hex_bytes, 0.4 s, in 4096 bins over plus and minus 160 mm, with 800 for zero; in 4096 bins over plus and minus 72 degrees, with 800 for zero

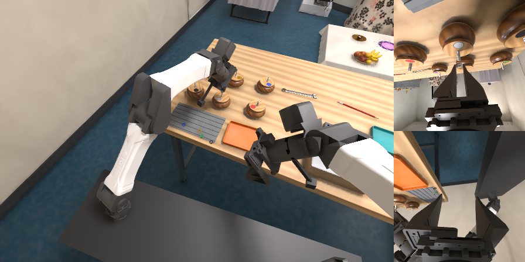R 168 514 212, -61 77 18, -49 -19 -85, 75. L 112 550 595, 39 75 54, -80 -1 60, 16. Camera 1495, 0 83 56, 100 0 0

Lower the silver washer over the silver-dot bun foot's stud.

80080080080080080000085D805864800819812CD3
